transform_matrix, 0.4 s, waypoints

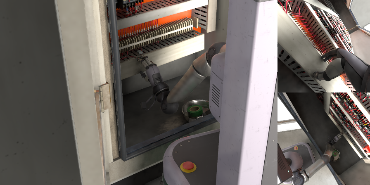R 614 100 314, 98 19 1, -1 4 100, 46, tips 13 10 104, 20 69 106, 5 69 105, -8 34 56. Camera -789 563 1066, 82 -26 -51, -33 -94 -4
matrix: -0.189 -0.014 0.982 0.614 0.981 0.043 0.190 0.100 -0.045 0.999 0.006 0.314; gripper: 0.046; thumb: 0.013 0.010 0.104; index: 0.020 0.069 0.106; middle: 0.005 0.069 0.105; ring: -0.008 0.034 0.056

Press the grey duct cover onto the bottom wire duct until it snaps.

matrix: -0.189 -0.014 0.982 0.619 0.981 0.043 0.190 0.101 -0.045 0.999 0.006 0.314; gripper: 0.047; middle: 0.005 0.068 0.105; ring: -0.009 0.034 0.055
